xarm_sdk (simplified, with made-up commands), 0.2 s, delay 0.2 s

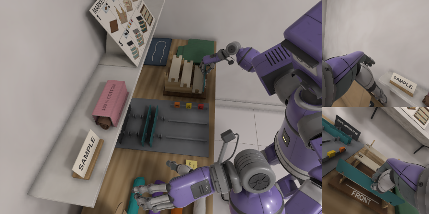R 224 -586 116, 16 -4 -99, 96 -24 16, 1, tips 16 37 124, 24 53 126, 6 53 125, -10 42 56. L 551 206 518, 70 -46 -55, -68 -66 -31, 96, tips 15 12 123, 21 -106 124, 4 -106 125, -13 -107 122. Base. Camera 525 405 1026, -1 -63 -77, -100 7 -5
right.set_servo_cartesian([224.2, -586.5, 116.4, 170.6, 0.1, 75.9])
right.set_gripper_position(8)
right.move_thumb(15.5, 37.4, 123.9)
right.move_index(24.1, 53.3, 125.5)
right.move_middle(6.0, 53.4, 125.4)
right.move_ring(-10.0, 42.5, 55.9)
left.set_servo_cartesian([550.8, 205.9, 518.1, -150.4, -50.8, -69.6])
left.set_gripper_position(850)
left.move_thumb(15.0, 12.0, 123.1)
left.move_index(21.1, -105.6, 124.2)
left.move_middle(4.0, -106.2, 125.3)
left.move_ring(-12.6, -106.9, 121.5)
base.move(0.0, 0.0, 0.0)

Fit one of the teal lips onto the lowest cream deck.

right.set_servo_cartesian([220.2, -591.6, 112.8, 170.7, 0.3, 75.8])
right.set_gripper_position(0)
right.move_thumb(17.5, 54.4, 117.3)
right.move_index(22.0, 45.1, 122.3)
right.move_middle(5.4, 45.3, 121.4)
right.move_ring(-9.9, 42.0, 56.1)
left.set_servo_cartesian([551.1, 206.1, 517.8, -150.4, -50.8, -69.5])
base.move(-0.1, -0.1, 0.0)
